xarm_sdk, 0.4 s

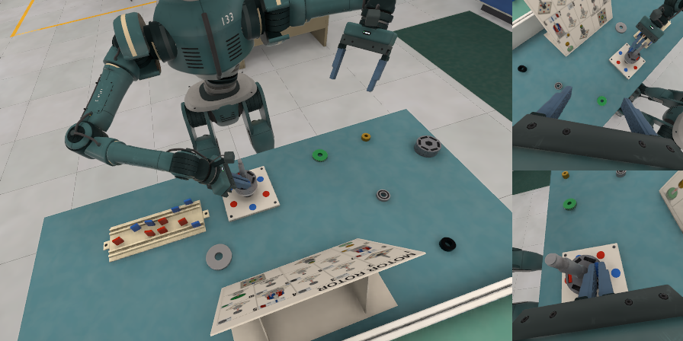R 452 -23 919, -3 65 -76, 100 5 1, 6. L 414 302 1158, 29 -42 -86, -83 -56 0, 90. Base. Camera 935 -53 1591, -61 9 -79, 28 95 -11
right.set_servo_cartesian([451.7, -23.5, 919.4, 179.5, -40.7, 93.4])
right.set_gripper_position(43)
left.set_servo_cartesian([414.4, 302.2, 1157.6, -179.9, -30.7, -56.0])
left.set_gripper_position(696)
base.move(0.0, 0.0, 0.0)

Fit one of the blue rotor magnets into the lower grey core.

right.set_servo_cartesian([451.7, -23.4, 919.4, 179.5, -40.6, 93.4])
right.set_gripper_position(158)
left.set_servo_cartesian([414.5, 302.1, 1157.9, -179.9, -30.7, -56.0])
base.move(-0.1, 0.0, 0.0)
